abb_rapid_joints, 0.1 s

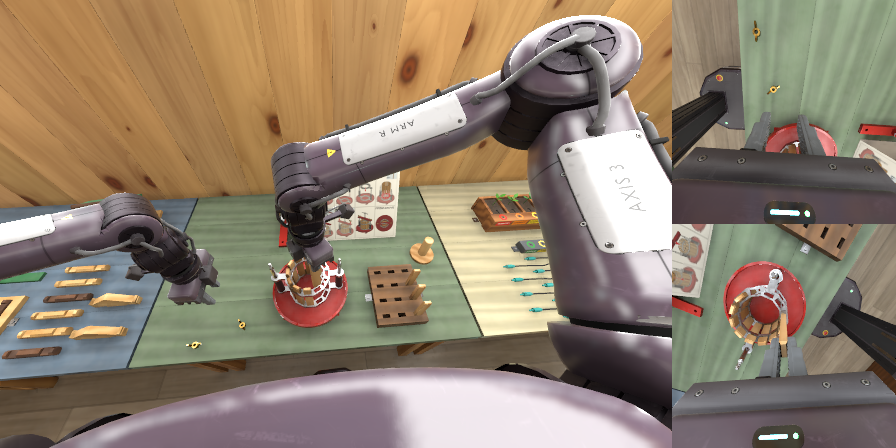R joints 113 8 -112 106 -66 17 69, 392 21 293, 0 0 -100, -88 -48 0, 9. L joints 110 66 -128 122 -69 -4 51, 377 285 221, 1 0 -100, 100 -3 1, 34. Torso joints 892. Base. Camera 131 -6 776, 61 -6 -79, -10 -99 0
T_ROB_R: MoveAbsJ [113.0,7.7,-112.4,106.3,-65.5,16.7,68.8], vmax, fine, tool0;
T_ROB_R: g_MoveTo 8.8;
T_ROB_L: MoveAbsJ [109.8,65.8,-127.5,122.3,-69.0,-3.6,51.4], vmax, fine, tool0;
T_ROB_L: g_MoveTo 34.5;
Set_torso [891.7];
Set_base [0.0,0.0,0.0];

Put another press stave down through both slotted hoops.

T_ROB_R: MoveAbsJ [111.3,6.5,-114.9,105.5,-63.3,14.7,69.0], vmax, fine, tool0;
T_ROB_R: g_MoveTo 0.0;
Set_base [-0.1,0.0,0.0];
